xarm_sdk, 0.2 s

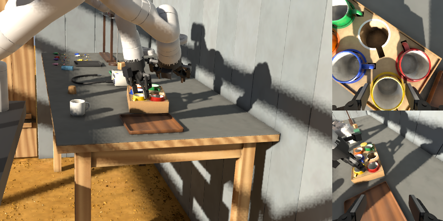R 690 -119 184, 24 73 -64, 92 -38 -9, 72. L 624 112 71, 23 13 -97, 51 -86 0, 62. Camera 347 -1595 502, 21 94 -28, 98 -20 5
right.set_servo_cartesian([690.0, -119.0, 183.6, -172.4, -49.9, 61.9])
right.set_gripper_position(718)
left.set_servo_cartesian([624.3, 111.6, 71.1, 179.8, -15.1, 30.7])
left.set_gripper_position(616)

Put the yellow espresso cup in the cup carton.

left.set_servo_cartesian([624.6, 111.6, 71.4, 179.7, -15.1, 30.7])
left.set_gripper_position(669)
